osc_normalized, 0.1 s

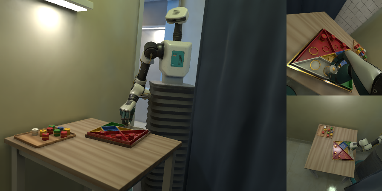R 259 -311 855, 0 0 -100, 85 -53 0, 25, tips 15 27 125, 24 66 125, 6 67 124, -10 43 56, -22 42 51. Base. Camera 1532 -345 1206, -99 9 -14, 8 99 9

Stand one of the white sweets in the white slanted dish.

[-0.003, -0.002, -0.005, 0.000, 0.000, 0.000, 0.79, 0.000, 0.000, 0.000, 0.000, 0.000, 0.000, 0.000, 0.000, 0.000, 0.000, 0.000, 0.000, 0.000, 0.000, 0.000, 0.000, 0.000, 0.000]
